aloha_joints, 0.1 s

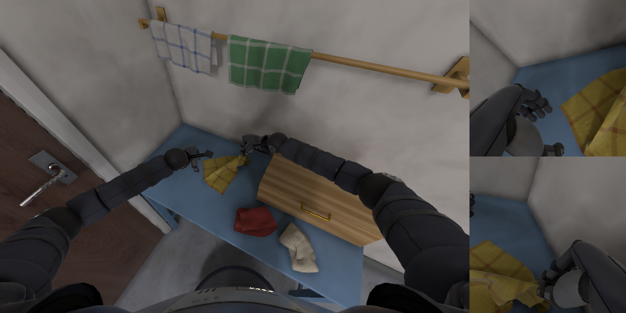R joints 53 25 -74 71 53 -31 29, 636 -38 93, 2 30 -95, 91 39 14, 0, tips 15 36 125, 20 49 125, 4 48 125, -13 47 122, -27 49 110. L joints 37 37 -60 96 17 -63 67, 577 164 89, 6 -10 -99, -99 -12 -4, 48, tips 15 -15 124, 21 -79 125, 4 -78 125, -13 -79 121, -27 -81 109. Torso joints 776. Base. Head 0 52. Camera 125 0 720, 61 0 -79, 0 -100 0
[0.654, 0.638, -1.052, 1.668, 0.297, -1.092, 1.167, 0.50, 0.015, -0.015, 0.124, 0.021, -0.079, 0.125, 0.004, -0.078, 0.125, -0.013, -0.079, 0.121, -0.027, -0.081, 0.109, 0.917, 0.444, -1.290, 1.247, 0.918, -0.542, 0.510, 0.00, 0.015, 0.036, 0.125, 0.020, 0.049, 0.125, 0.004, 0.048, 0.125, -0.013, 0.047, 0.122, -0.027, 0.049, 0.110, 0.776, 0.000, 0.000, 0.000, 0.000, 0.909]

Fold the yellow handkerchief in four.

[0.629, 0.595, -1.052, 1.672, 0.229, -1.170, 1.244, 0.50, 0.015, -0.015, 0.124, 0.022, -0.079, 0.126, 0.004, -0.078, 0.125, -0.013, -0.079, 0.121, -0.027, -0.081, 0.109, 0.916, 0.444, -1.289, 1.247, 0.916, -0.544, 0.512, 0.00, 0.017, 0.056, 0.119, 0.020, 0.040, 0.121, 0.005, 0.044, 0.123, -0.013, 0.047, 0.122, -0.027, 0.049, 0.110, 0.776, 0.000, 0.000, 0.000, 0.000, 0.909]
